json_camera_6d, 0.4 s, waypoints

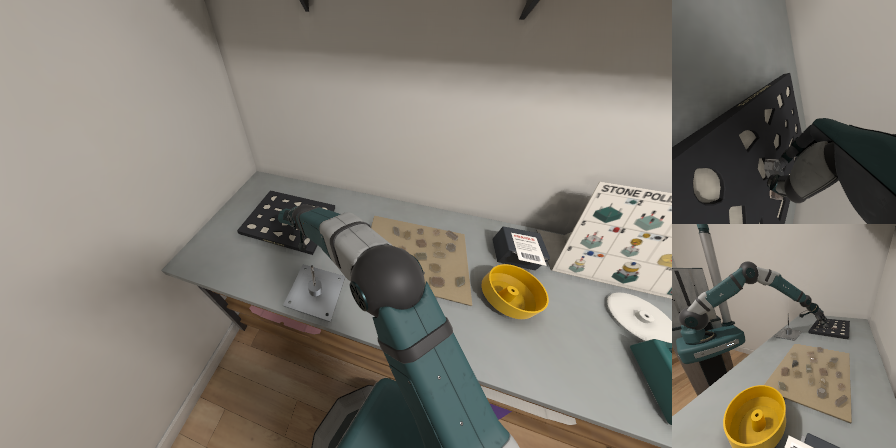R -145 -9 846, 23 12 97, -93 -28 25, 5, tips 16 32 124, 16 60 125, 7 44 63. Base. Head 41 48. Camera 1430, 0 -67 -74
{"arm": {"position": [-0.145, -0.009, 0.846], "rotation": [-0.297, 0.954, -0.044, -0.927, -0.277, 0.255], "gripper": 0.005, "thumb": [0.016, 0.032, 0.124], "index": [0.016, 0.060, 0.125], "middle": [0.007, 0.044, 0.063]}, "base": [0.000, 0.000, 0.000], "head": [0.714, 0.837]}

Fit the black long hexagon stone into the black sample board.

{"arm": {"position": [-0.146, -0.004, 0.850], "rotation": [-0.261, 0.965, 0.003, -0.939, -0.254, 0.231], "gripper": 0.000, "thumb": [0.015, 0.039, 0.122], "index": [0.016, 0.053, 0.123], "middle": [0.007, 0.044, 0.063]}, "base": [0.000, 0.000, 0.000], "head": [0.713, 0.837]}
